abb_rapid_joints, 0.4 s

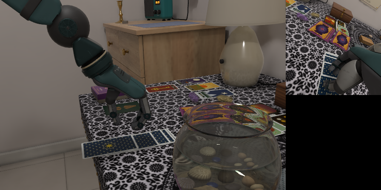R joints 35 33 100 17 22, 564 -318 50, 6 23 -97, 60 -78 -15, 26, tips 15 26 124, 21 68 125, 4 67 125. Torso joints 485. Base. Camera 199 -718 290, 69 65 -32, 67 -74 -6
MoveAbsJ [34.8,33.1,100.3,16.5,22.2], vmax, fine, tool0;
g_MoveTo 26.0;
Set_thumb [15.2,26.3,124.0];
Set_index [20.9,67.6,125.4];
Set_middle [4.0,67.1,124.9];
Set_torso [485.4];
Set_base [0.0,0.0,0.0];

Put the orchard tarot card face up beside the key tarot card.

MoveAbsJ [34.8,32.9,100.5,16.5,22.1], vmax, fine, tool0;
Set_thumb [15.4,26.3,124.0];
Set_index [20.9,67.7,125.4];
Set_middle [3.9,67.2,125.6];
Set_base [-8.8,0.0,0.0];
